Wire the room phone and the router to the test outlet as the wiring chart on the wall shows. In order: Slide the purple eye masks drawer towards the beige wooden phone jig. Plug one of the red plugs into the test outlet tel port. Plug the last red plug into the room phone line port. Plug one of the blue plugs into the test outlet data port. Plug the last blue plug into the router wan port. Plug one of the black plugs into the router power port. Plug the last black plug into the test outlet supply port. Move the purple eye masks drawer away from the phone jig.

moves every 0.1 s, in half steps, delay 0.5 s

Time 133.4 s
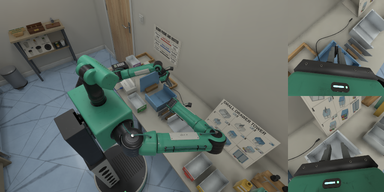C551 R584756401569571488496487401032e582686327 L553749478554582479463500407010e435733493

L530498464500506498500 B500503517
L528498466500506498500 B500503516
L524498469500506500500 B500503515
L524496471500506500500 B500503514
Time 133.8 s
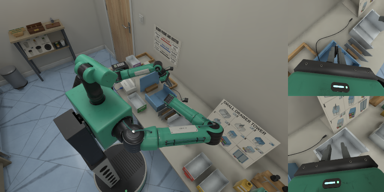C551 R580756412570571492502487401032e583686338 L553749478553582478463500407010e435732491

L522498473500506500500e531500484 B500503513
L520498473502506500500e529500484 B500502512
L518498477 B500502511
L517496479500504500500 B500502510
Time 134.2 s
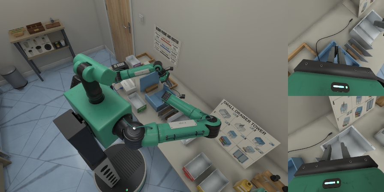C551 R576756420570571496507487401032e583686347 L553749478554581479464500407010e434731489

L513498483 B500502509
L511498485500502500500 B500501508
L509498487500502498500 B500501507
L507498488500502498500 B500501505
